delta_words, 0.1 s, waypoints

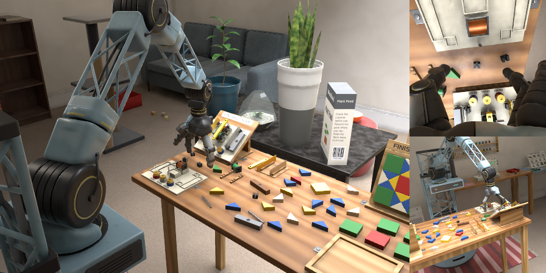R -39 700 1367, -2 100 3, -59 -4 81, 120, tips 0 -74 176, 30 124 157, 0 68 178, -30 123 158. Base. Camera 754, -1 41 91, 100 2 0

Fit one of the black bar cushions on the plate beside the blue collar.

R near 1 tipaway 0 close 28t500512500i500500500m500482500r500502498 B500500500
